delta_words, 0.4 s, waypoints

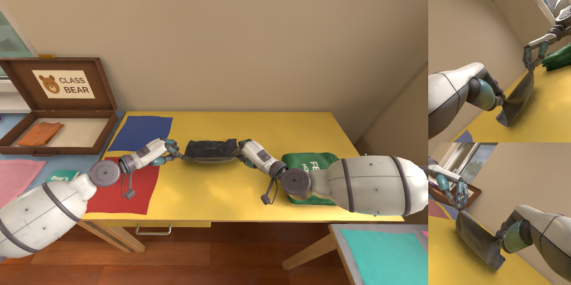R 94 564 442, -39 74 55, -43 -67 60, 0, tips 19 54 152, 31 64 155, 4 58 154. L -150 563 441, 50 74 45, -55 68 -50, 0, tips 18 -54 152, 31 -62 155, 5 -60 153. Base. Head 0 48. Camera 1422, 0 74 67, 100 0 0

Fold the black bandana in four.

R down 29 near 44 tipnear 1 ccw 2 tipright 1t507531486i497474488m503492495 L down 29 near 43 tipnear 1 tipleft 2t507468485i497524489m502509495 B500500500 E501500
